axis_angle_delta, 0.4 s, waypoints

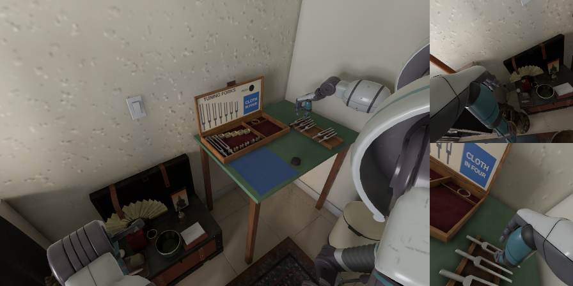R 539 -666 68, 1 1 -100, 96 -28 0, 13, tips 21 35 153, 23 82 155, 9 54 93. L 562 543 161, 0 0 -100, -100 0 0, 119, tips 21 13 152, 30 -130 154, 6 -130 154. Base. Camera 146 517 748, 56 -56 -61, -73 -68 -5

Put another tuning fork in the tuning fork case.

right position: -0.1 -0.4 -3.3; rotation: -0.61 0.51 -0.60 0.9; gripper: 1.3; thumb: 0.0 0.1 0.0; index: 0.0 0.0 0.0; middle: 0.0 0.0 0.0
left position: 0.0 0.0 0.0
base: 0.0 0.0 0.0
